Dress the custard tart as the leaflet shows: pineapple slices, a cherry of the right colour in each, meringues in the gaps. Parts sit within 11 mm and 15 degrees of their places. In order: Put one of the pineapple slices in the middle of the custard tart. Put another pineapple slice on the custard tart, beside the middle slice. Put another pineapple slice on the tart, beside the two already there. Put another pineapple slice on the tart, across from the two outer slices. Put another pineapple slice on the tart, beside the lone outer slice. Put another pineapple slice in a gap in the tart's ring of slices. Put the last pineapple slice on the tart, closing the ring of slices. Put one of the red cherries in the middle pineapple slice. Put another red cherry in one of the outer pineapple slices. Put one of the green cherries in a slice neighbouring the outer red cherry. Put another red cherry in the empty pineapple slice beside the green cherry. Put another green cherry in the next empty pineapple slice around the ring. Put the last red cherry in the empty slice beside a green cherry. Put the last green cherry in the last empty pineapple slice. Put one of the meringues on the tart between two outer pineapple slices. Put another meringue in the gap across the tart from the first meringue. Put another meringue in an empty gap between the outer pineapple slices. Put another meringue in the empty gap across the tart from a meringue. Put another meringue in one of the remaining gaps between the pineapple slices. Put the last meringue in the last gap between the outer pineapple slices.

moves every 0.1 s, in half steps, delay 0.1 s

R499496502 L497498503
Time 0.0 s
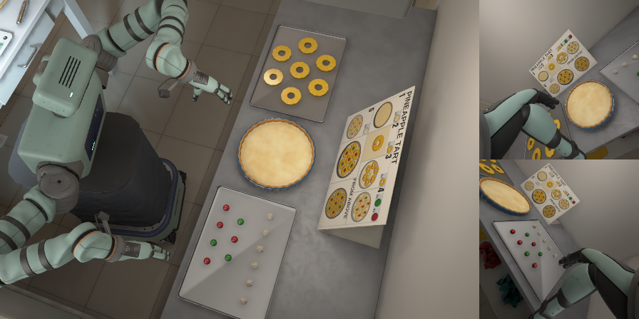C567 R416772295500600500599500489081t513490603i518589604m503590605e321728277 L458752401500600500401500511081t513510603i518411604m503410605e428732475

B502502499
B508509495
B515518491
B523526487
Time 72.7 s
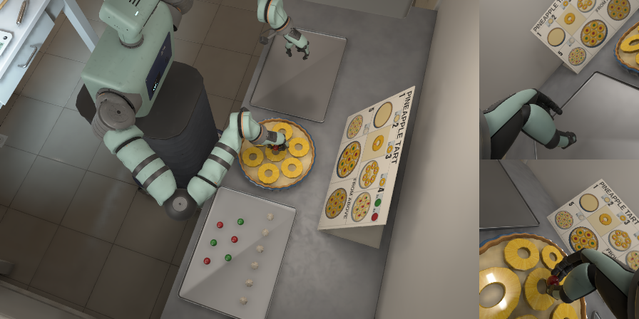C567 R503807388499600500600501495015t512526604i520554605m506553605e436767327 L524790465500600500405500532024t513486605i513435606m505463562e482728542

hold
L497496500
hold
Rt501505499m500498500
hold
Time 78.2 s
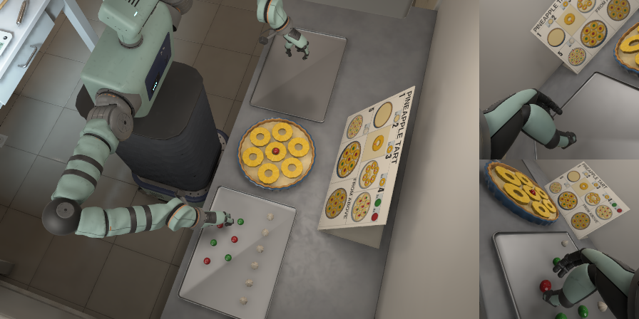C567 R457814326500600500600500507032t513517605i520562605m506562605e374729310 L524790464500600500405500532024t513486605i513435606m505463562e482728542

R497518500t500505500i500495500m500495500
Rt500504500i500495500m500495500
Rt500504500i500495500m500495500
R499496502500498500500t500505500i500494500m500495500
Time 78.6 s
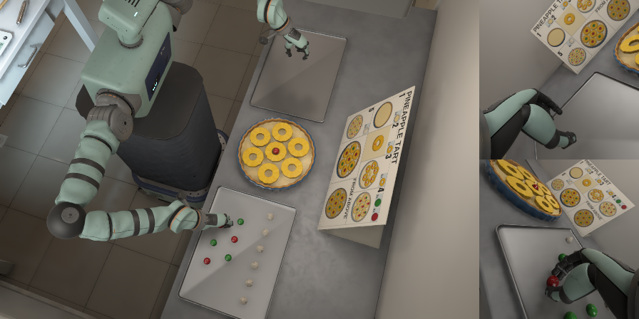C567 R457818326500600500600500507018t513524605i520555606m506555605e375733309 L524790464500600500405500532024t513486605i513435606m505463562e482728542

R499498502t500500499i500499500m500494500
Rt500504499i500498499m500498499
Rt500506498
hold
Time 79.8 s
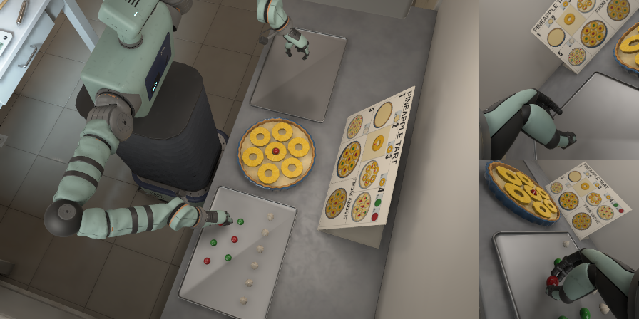C567 R459812328500600500600500508015t513525604i521553605m506553605e375730310 L524790464500600500405500532024t513486605i513435606m505463562e482728542

R569470571
R576476577501502498500e581578489
R578480579e597574498
R577484580e603574509
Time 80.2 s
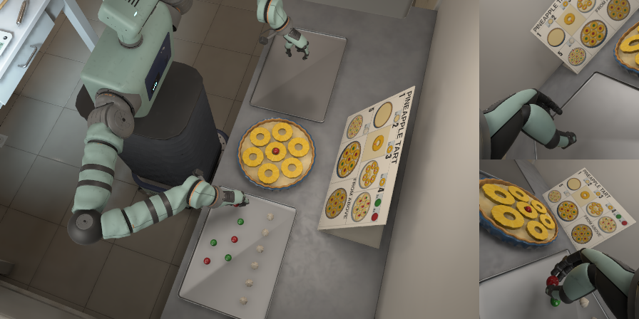C567 R471807340499600500600501507015t513525604i521553605m506553605e386743307 L524790464500600500405500531024t513486605i513435606m505463562e482728542

R577488580498502499500
R577490580
R577492580
R575494579
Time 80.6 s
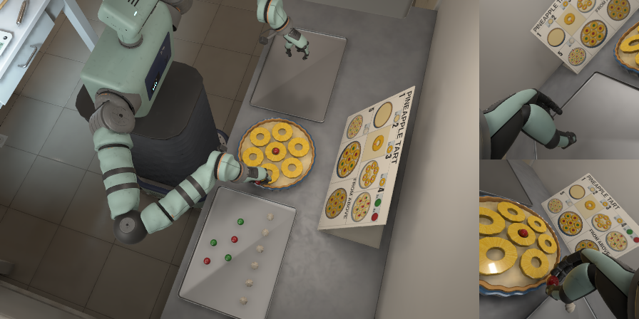C567 R490804359499600500600501505015t513525604i521553605m506553605e409757311 L524790464500600500405500531024t513486605i513435606m505463562e482728542

R575496579501502498500
R577498580
R575502576
R568506568500502497500
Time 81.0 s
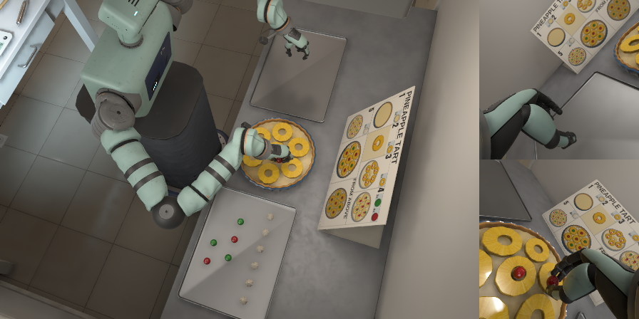C567 R508803377499600500600501504015t513525604i521553605m506553605e431763323 L524790464500600500405500531024t513486605i513435606m505463562e482728542

R556510558
R538514541
R524516525
R511510509
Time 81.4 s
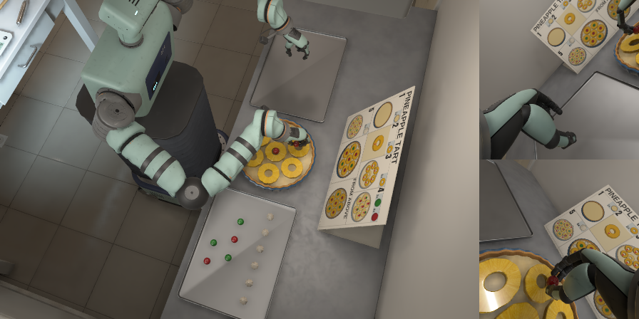C567 R521806390499600500600501504015t513525604i521553605m506553605e444766336 L524790465500600500405500532024t513486605i513435606m505463562e482728542

hold
hold
hold
hold
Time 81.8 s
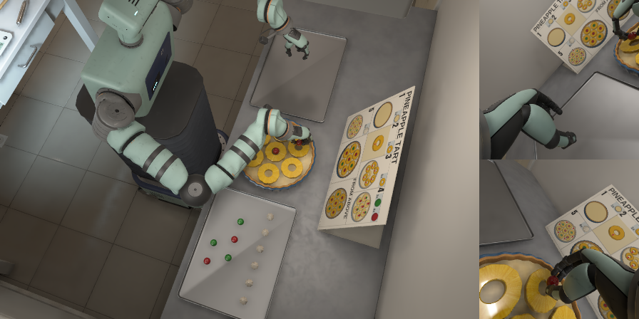C567 R522808391500600500600500504015t513525604i521553605m506553605e445767338 L524790465500600500405500532024t513486605i513435606m505463562e482728542

hold
hold
R498496496
hold
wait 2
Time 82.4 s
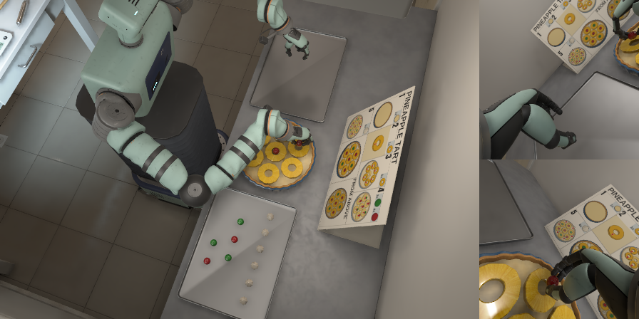C567 R522807391500600500600500504015t513525604i521553605m506553605e445767338 L524790465500600500405500532024t513486605i513435606m505463562e482728542

R497510497
R497522497500502500500
R497524497
R496518499
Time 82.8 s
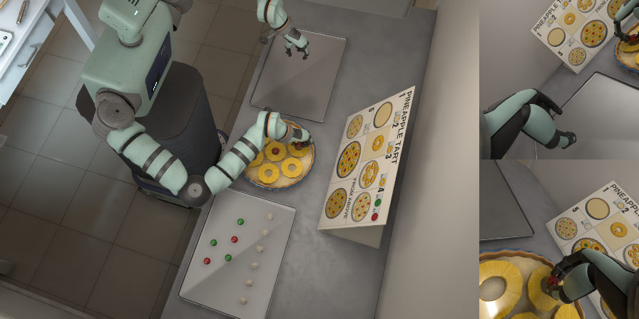C567 R522811391500600500600500503015t513525604i521553605m506553605e445769338 L524790465500600500405500532024t513486605i513435606m505463562e482728542

R497508500
hold
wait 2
R497498500t500502500
Rt499500500i500499500m500499500
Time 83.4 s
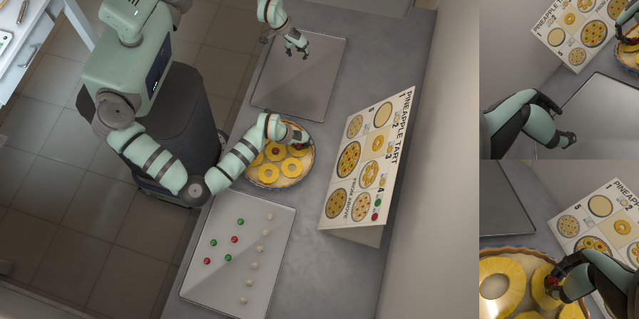C567 R522813391500600500600500503015t513525604i521553605m506553605e444770338 L524790465500600500405500532024t513486605i513435606m505463562e482728542

Rt500499500i500501500m500501500
Rt500498500i500502500m500502500
Rt500498500i500503500m500503500
R498496499t500497500i500504500m500504500
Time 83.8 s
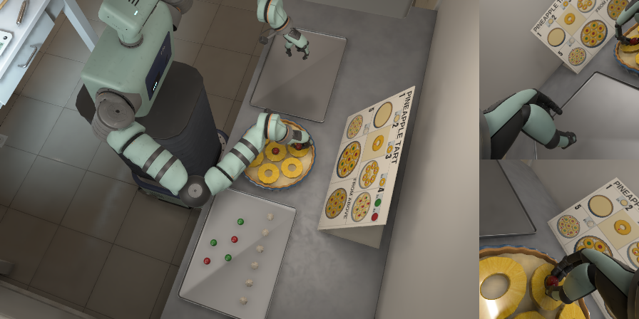C567 R522813391500600500600500503017t513524605i521554605m506554605e444770338 L524790465500600500405500532024t513486605i513435606m505463562e482728542

R498482499t500491500i500507500m500508500
R494466495t500493500
R479460478
R463462457t500499500i499502500
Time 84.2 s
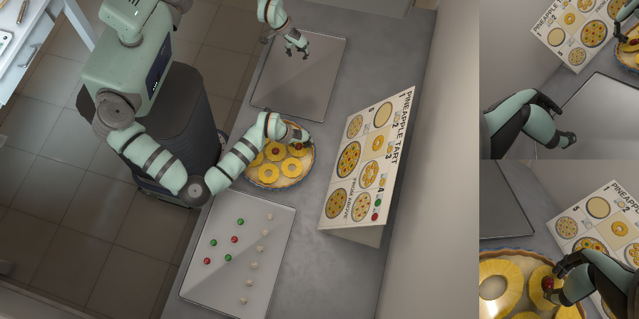C567 R522810390500600500600500503030t513517605i521560605m506561605e444769338 L524790465499600500405500532024t513486605i513435606m505463562e482728542

R446470436
R436482420
R430492412
R428496411
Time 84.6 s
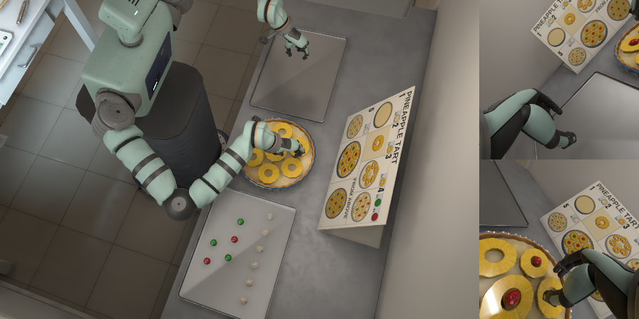C567 R514804380501600500600499503033t513516605i520562605m506562605e434765325 L524790465499600500405500532024t513486605i513435606m505463562e482728542

R430500412
R430504412
R430506412
R430508412
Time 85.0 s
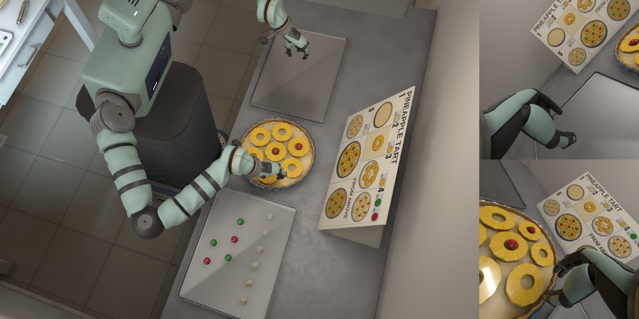C567 R497804358501600500600499503033t513516605i520562605m506562605e413760313 L524790464500600500405500532024t513486605i513435606m505463562e482728542

R430512412
R432514416
R440516425499500502500
R449518436
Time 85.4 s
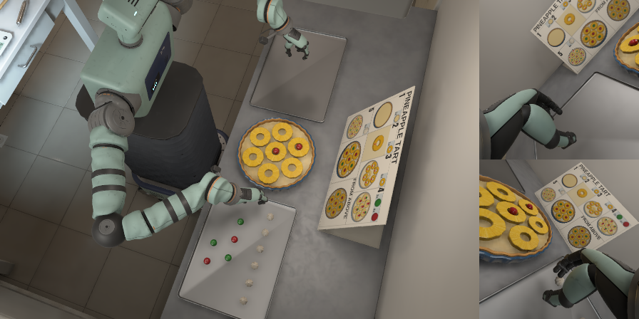C567 R482807339501600500600499503033t513516605i520562605m506562605e392750307 L524790464500600500405500532024t513486605i513435606m505463562e482728542

R463520454
R476520473
R489510488
hold
